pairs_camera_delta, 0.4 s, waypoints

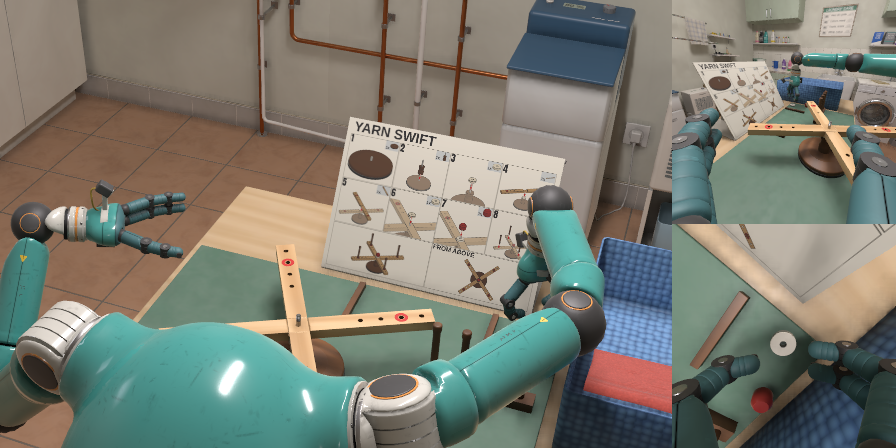R 357 161 1837, 0 81 59, 92 -23 31, 44, tips 0 -31 130, 12 30 131, -12 30 131. L -272 4 1732, 99 2 13, 9 57 -82, 126, tips 0 75 145, 12 -74 147, -12 -74 147. Base. Camera 1225, 2 -82 -57

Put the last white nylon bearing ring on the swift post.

R: position x=+0 y=+40 z=+24 rotation rx=-0.5 ry=+0.3 rz=-0.4 grip=+1 thumb thumb_x=+0 thumb_y=+0 thumb_z=+0 index index_x=+0 index_y=+0 index_z=+0 middle middle_x=+0 middle_y=+0 middle_z=+0 | L: position x=+0 y=+0 z=+0
